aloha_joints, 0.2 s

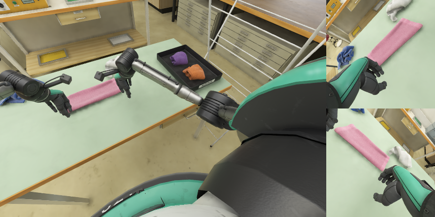R joints 38 22 -36 88 25 -82 27, 548 -128 889, -18 -2 -98, 98 10 -18, 40, tips 15 19 124, 21 75 125, 4 75 125, -13 75 122, -27 78 110. L joints 82 32 -98 77 68 -58 46, 569 127 888, -26 3 -97, -96 11 26, 21, tips 16 -29 124, 21 -65 125, 4 -65 125, -13 -65 122, -28 -66 109. Torso joints 327. Base. Head -31 52. Camera 86 -39 1374, 49 -32 -81, -52 -85 3
[1.427, 0.567, -1.712, 1.345, 1.179, -1.017, 0.807, 0.22, 0.016, -0.029, 0.124, 0.021, -0.065, 0.125, 0.004, -0.065, 0.125, -0.013, -0.065, 0.122, -0.028, -0.066, 0.109, 0.661, 0.378, -0.627, 1.539, 0.432, -1.428, 0.467, 0.42, 0.015, 0.019, 0.124, 0.021, 0.075, 0.125, 0.004, 0.075, 0.125, -0.013, 0.075, 0.122, -0.027, 0.078, 0.110, 0.327, 0.000, 0.000, 0.000, -0.548, 0.902]

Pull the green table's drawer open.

[1.427, 0.568, -1.712, 1.346, 1.178, -1.017, 0.807, 0.22, 0.015, -0.029, 0.124, 0.021, -0.065, 0.125, 0.004, -0.065, 0.125, -0.013, -0.064, 0.121, -0.028, -0.066, 0.109, 0.477, 0.534, -0.565, 1.780, 0.397, -1.330, 0.520, 0.46, 0.015, 0.017, 0.124, 0.021, 0.077, 0.125, 0.004, 0.076, 0.125, -0.013, 0.076, 0.122, -0.027, 0.079, 0.109, 0.327, 0.000, 0.000, 0.000, -0.547, 0.902]
